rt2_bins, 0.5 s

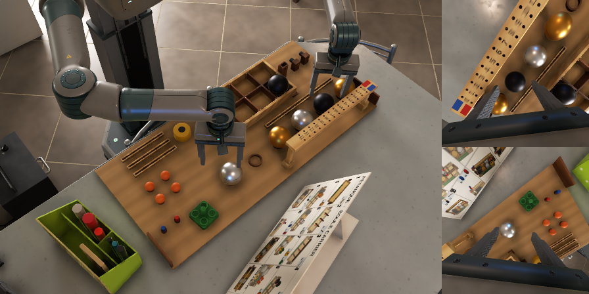R 713 -182 1073, 1 0 -100, -71 -70 -1, 90. L 718 277 1010, 0 0 -100, -72 -70 0, 90. Base. Camera 1197 -598 2181, -40 34 -85, 65 76 0

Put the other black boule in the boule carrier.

0 128 128 128 128 128 128 75 128 128 90 127 129 130 75 128 128 128
